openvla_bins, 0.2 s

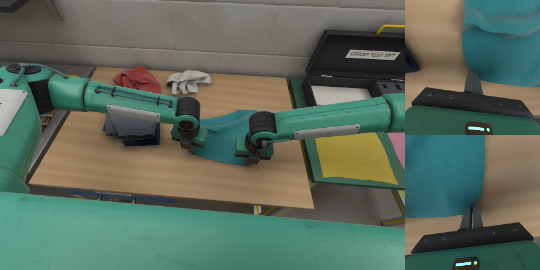R 159 94 679, 0 54 84, 99 10 -7, 5. L -43 51 707, 0 54 84, 96 25 -15, 0. Base. Head 5 57. Camera 1438, 0 -54 -84

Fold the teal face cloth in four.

128 124 124 128 127 129 0 129 124 123 128 127 127 0 128 128 128 128 128
